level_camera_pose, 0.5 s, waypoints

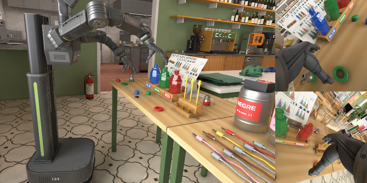R 120 132 1085, 0 100 0, 99 0 -13, 81, tips 13 -17 100, 18 96 100, 4 97 102, -11 98 98, -23 92 83. L -52 282 1491, 3 100 -8, -100 3 4, 81, tips 13 17 99, 17 -94 102, 3 -97 102, -11 -97 99, -24 -94 81. Base. Camera 1123, 1 28 96, 100 -5 0
R530533521500600500599500487081t500500500i500500500m500500500r500500500l500500500 L487570623503600492400503504081t500500500i500500500m500500500r500500500l500500500 B500500500

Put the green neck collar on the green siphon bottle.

Rt501500500i500501500l499502498 L478580621500600500401500511081t501501500i500497497r500501500
